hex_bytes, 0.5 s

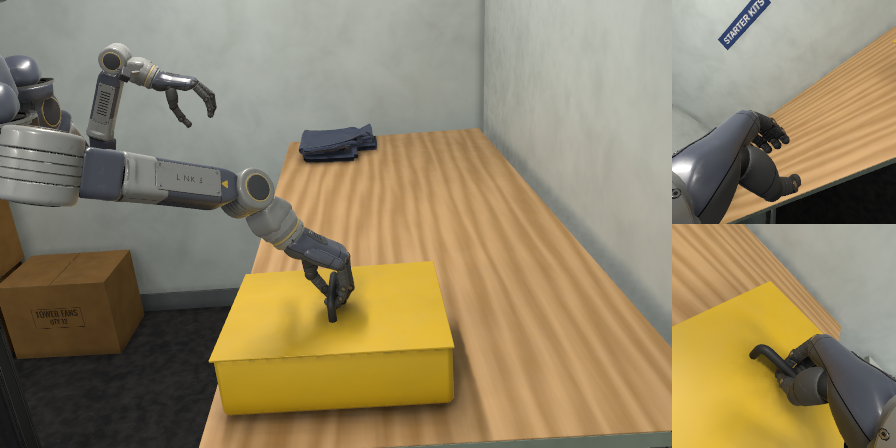R -53 510 927, 0 100 0, 99 0 15, 0, tips 16 53 119, 20 58 125, 4 45 121, -12 53 119, -28 55 109. L -369 309 1536, 33 94 3, -94 33 -8, 46, tips 15 -16 124, 21 -77 126, 4 -78 126, -13 -78 121, -28 -80 109. Base. Camera 639, -3 38 93, 100 8 0

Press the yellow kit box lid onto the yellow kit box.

8087DC84B7FF8027CBFFF7F1800800800800800800800800800800800800800800800800800800800800858800800800800800800800800800800800800800800800800800800
